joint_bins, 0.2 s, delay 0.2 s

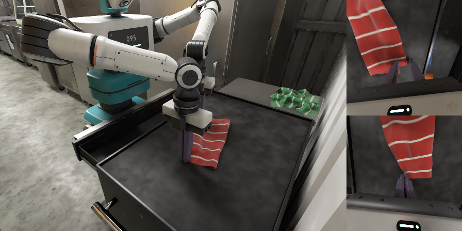R joints 108 28 -119 78 -70 74 -46, 547 -180 974, 1 0 -100, 100 0 1, 3. L joints 115 10 -120 93 -67 66 -5, 451 25 974, 3 1 -100, -97 -24 -4, 37. Torso joints 400. Base. Camera 780 -538 1382, -52 67 -53, 79 61 0

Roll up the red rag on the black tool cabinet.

128 128 128 128 128 128 128 11 128 128 128 127 127 128 127 37 128 128 128 128
